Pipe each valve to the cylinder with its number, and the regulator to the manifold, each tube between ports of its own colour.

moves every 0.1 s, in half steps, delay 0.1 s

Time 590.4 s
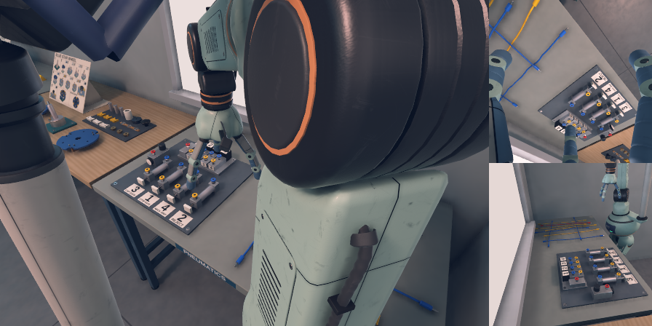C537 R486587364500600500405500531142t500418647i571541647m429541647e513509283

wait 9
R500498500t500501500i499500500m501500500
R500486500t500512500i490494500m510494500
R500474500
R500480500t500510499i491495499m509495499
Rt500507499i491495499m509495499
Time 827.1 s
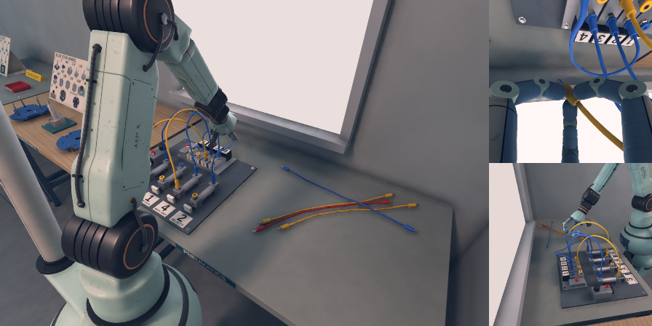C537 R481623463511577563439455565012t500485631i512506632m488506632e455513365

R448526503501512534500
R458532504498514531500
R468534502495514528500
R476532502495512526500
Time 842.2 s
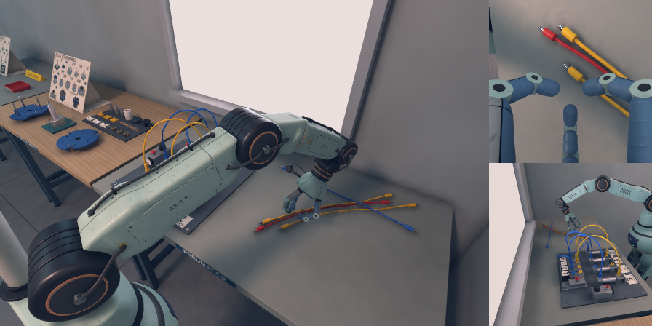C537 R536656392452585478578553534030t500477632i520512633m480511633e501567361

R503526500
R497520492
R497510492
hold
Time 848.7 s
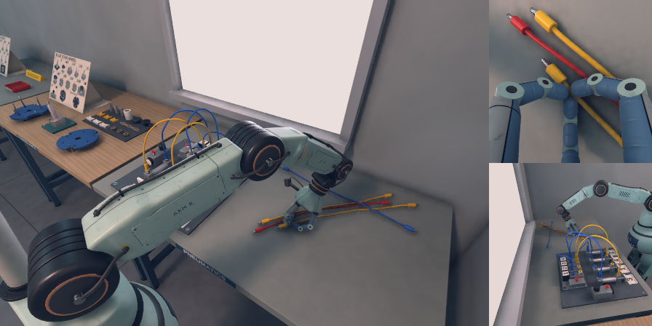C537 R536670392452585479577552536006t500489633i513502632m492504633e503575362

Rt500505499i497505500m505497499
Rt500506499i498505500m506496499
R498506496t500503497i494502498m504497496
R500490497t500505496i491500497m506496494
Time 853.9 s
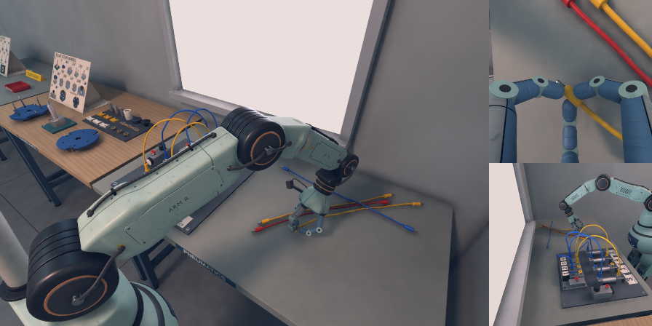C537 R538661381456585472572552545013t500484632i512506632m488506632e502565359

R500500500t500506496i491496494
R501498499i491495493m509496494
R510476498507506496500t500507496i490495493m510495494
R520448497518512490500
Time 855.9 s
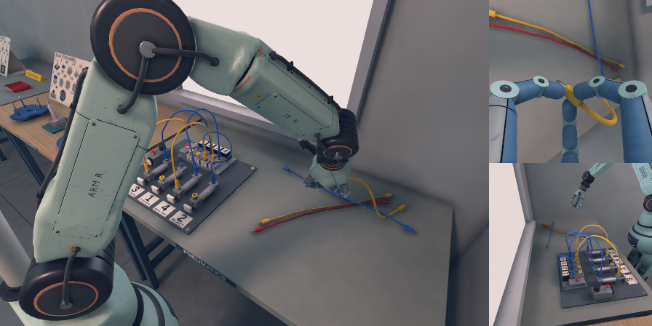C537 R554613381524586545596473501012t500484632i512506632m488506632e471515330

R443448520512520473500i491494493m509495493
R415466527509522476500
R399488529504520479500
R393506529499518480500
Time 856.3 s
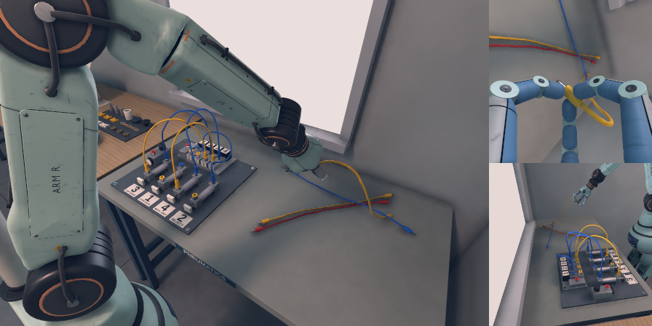C537 R540604386548575545588455483012t500485632i512505632m488505632e450506326

R396518526498514484500
R395524527498510484500
R400528530494506483500
R399530531488504483500t500504498i490495493m510496493
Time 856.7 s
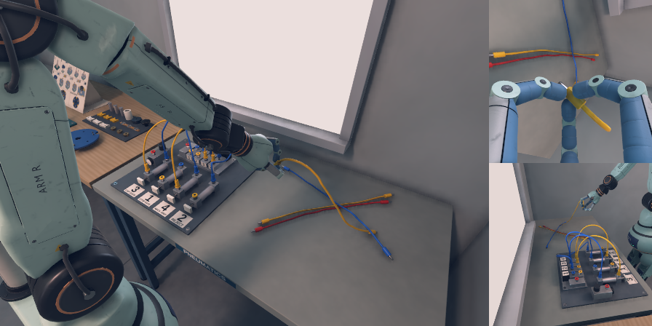C537 R517607392561569538579443476011t500486631i512504632m488505632e438503322

R402534531483502484500
R403538533478502482500
R405542534474500481500
R409542535474496484500
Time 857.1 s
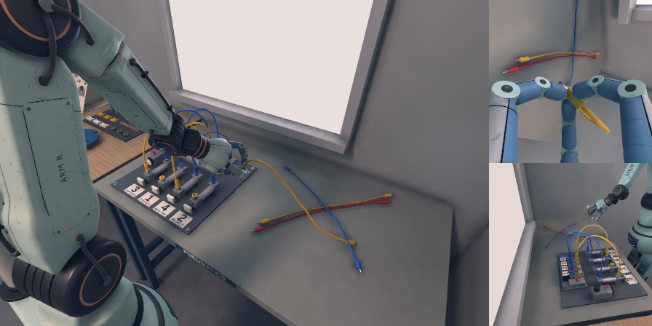C537 R496615398571565527570430483011t500486631i512504632m488505632e438504329

R413546534478488491500
R412552535482478499500t500503498i489496492
R415554535484474502500
R416556537486474503500
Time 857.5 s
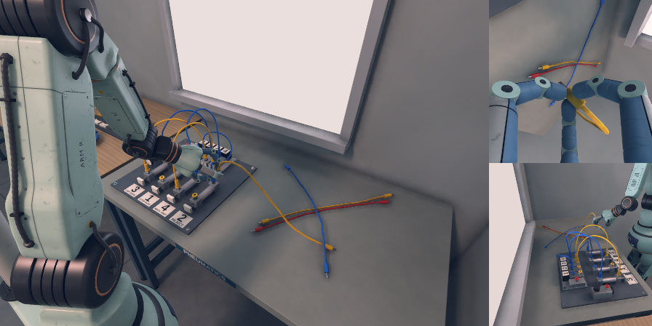C537 R476626405572564525566425503011t500486631i512504632m488505632e435509345

R426554532487478505500
R440550526489482503500
R453544521492486500500
R459544517492490500500t500503499m511497493
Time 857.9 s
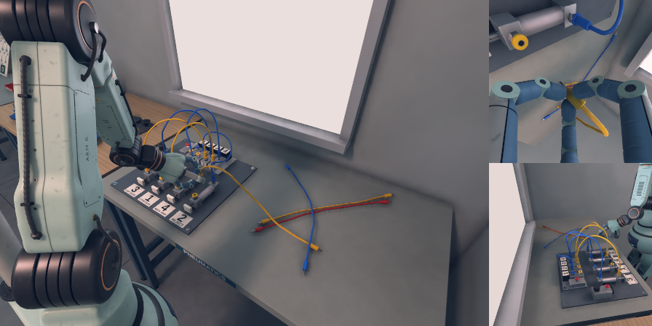C537 R461637412567568530565427520011t500486631i512504632m488504632e429515357

R469542512492492500500
R476542511492494500500
R487528507494496500500
hold
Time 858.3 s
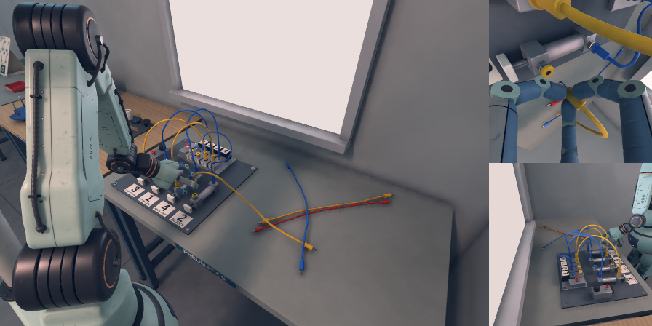C537 R454646415566569529564428527011t500486631i512504632m488505632e424521367

hold
hold
hold
R500506497i489497492m512497492
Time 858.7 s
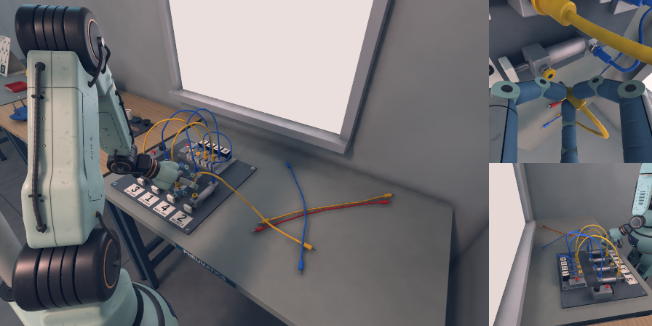C537 R454647415566569529564428528011t500486631i512504632m488505632e424522368

R501512496
R501512496
R501510496
R501506496
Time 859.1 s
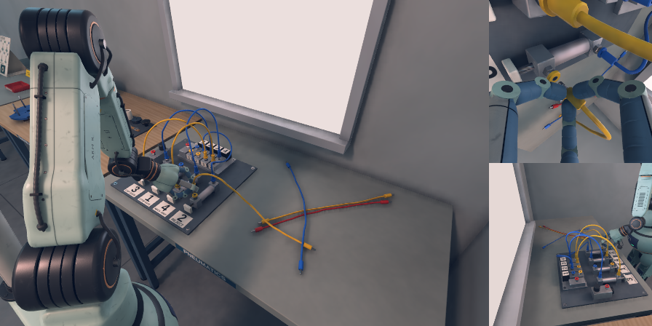C537 R455649414566569529564428528011t500486631i512505632m488505632e424523369

R501502499
hold
hold
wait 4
R499506501i487496490m513497490
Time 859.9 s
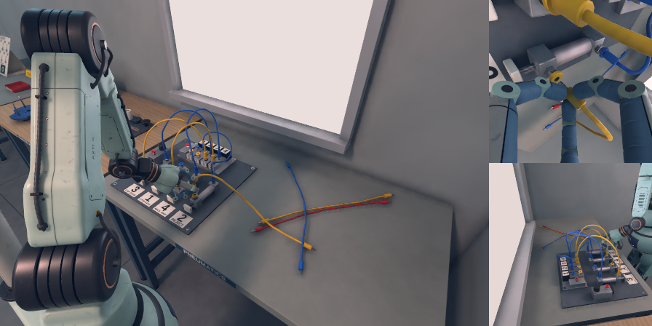C537 R455650414566569529564428528011t500486631i512505632m488505632e424524370

R500512503i486496489m514497489
R504512501t500504499m515496489
R507508498
R507506498i485495489
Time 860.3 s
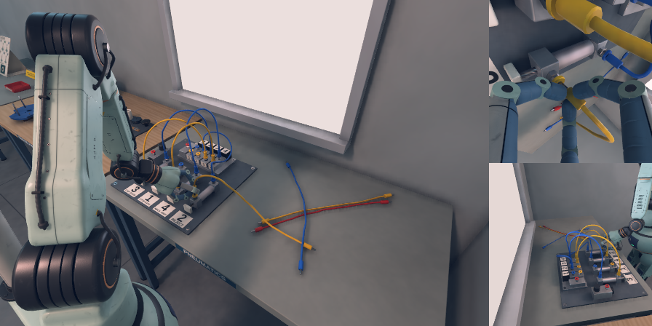C537 R455652414566569529564428528010t500486631i512505632m488505631e424525371

R504506498t500503499i485495489
R503506500
R501506501499500501500
R499504501496500507500
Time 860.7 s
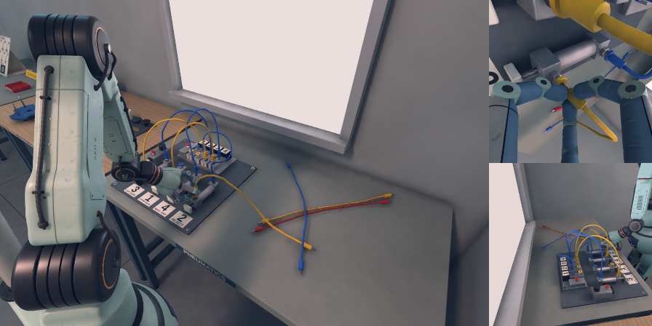C537 R456653414566570529564428528010t500487630i512505632m488506632e424526372

R497504500492500514500
R496502499489500520500
R493502499491500519500t500502500i485495489
R493506499493500510500
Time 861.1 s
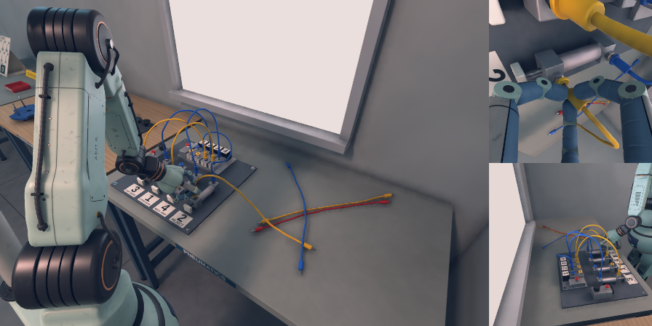C537 R455653414558578525571437532010t500488631i512506632m488506632e427523369

R494510500496500504500
R496512499m515496489
R496510499
R496508499t500504496i487494491m512494492
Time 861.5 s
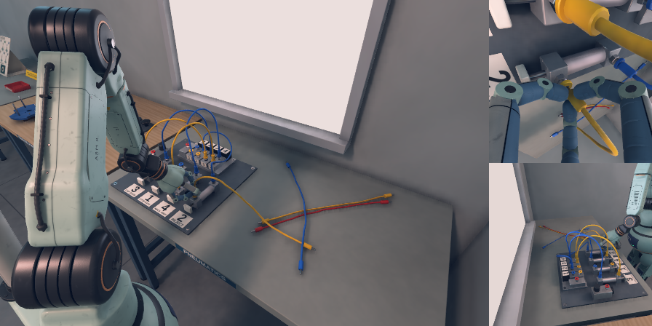C537 R455654413555580523573440533010t500489631i512506632m488506631e428523369

hold
Rt500503496m512493491
hold
Rt500502498i490495494m510495494
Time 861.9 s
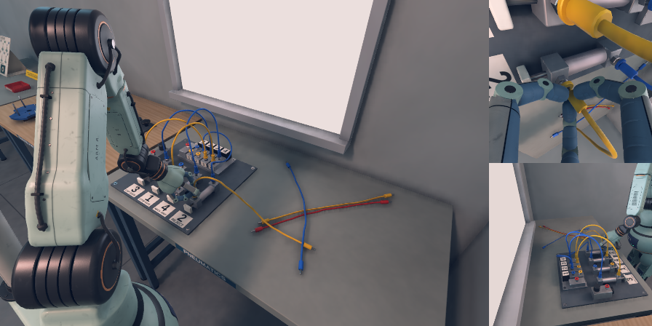C537 R454654413555580523573440533009t500489630i512506632m487506631e428523369

Rt500501499i496498498m504499498
Rt500499500i501501500m499501500
Rt500497500i503502500m498502500
Rt500495501i504502500m496502500
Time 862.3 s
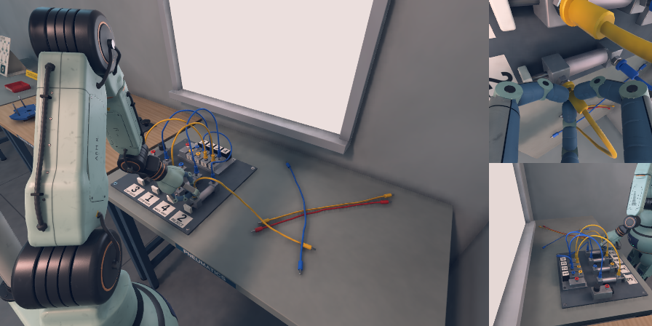C537 R454655413555580523573440533011t500489630i513507632m486506632e428523369

Rm497502500
hold
Rt500497501i501501500
R501496501500500503500t500497502m500501501
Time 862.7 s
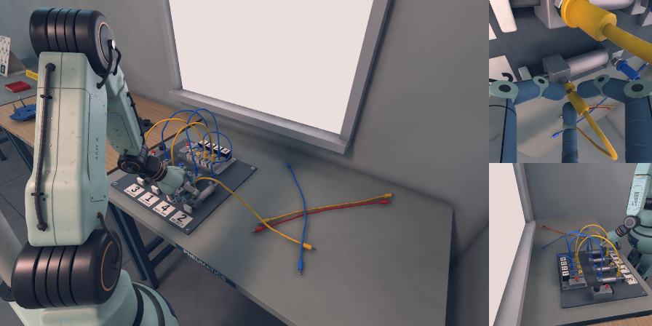C537 R454655413555580523573440533019t500484630i516508632m483508632e428523369

R506476500497502509500i501501501
R511458500495504514500t500504501i496499501m504499501
R511462500492502517500
R507474501491500522500t500505500i495498500m504498500
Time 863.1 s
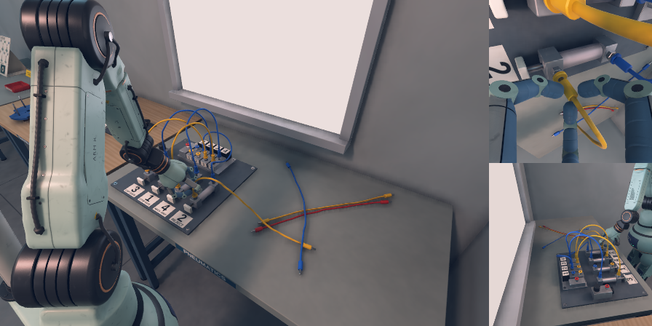C537 R455649413549585520578447533018t500484632i515509633m485509633e430519364

R504488501491500522500t500499500i495497500m505497500
R504496501494498521500i495497500
R503500500496498513500i495497500m505497500
Ri495497500m505497500
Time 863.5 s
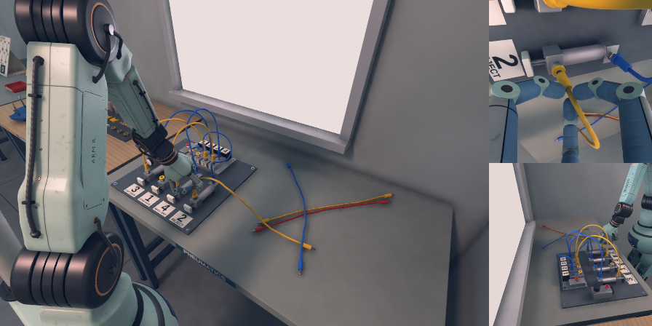C537 R456647413535592516585462537010t500484633i510505633m490506633e435516358

Ri495497499m505497499
R500502500i498500499m503499499
R496506502t500503498i495498496m505498496
R493508502t500505500i497500499m502500499
